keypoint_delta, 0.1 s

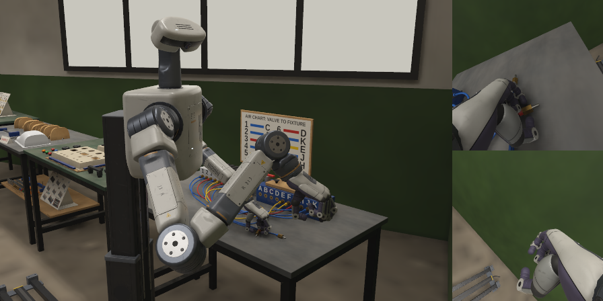R 216 412 979, 0 100 0, 98 0 -20, 16, tips 17 25 106, 17 69 108, 6 44 74, -10 41 66, -22 40 60. L 130 726 1603, -4 99 -10, -92 0 39, 15, tips 17 -26 106, 17 -68 107, 6 -44 74, -10 -40 66, -21 -39 60. Base. Camera 728, 0 22 97, 100 0 0

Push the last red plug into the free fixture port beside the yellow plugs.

R500500500496500500505500499t500499500i499500500m500500500r500500499l500500500 L500503501505500497494500502t500496500i500503500m500500500r500500500l500500500 B500500500
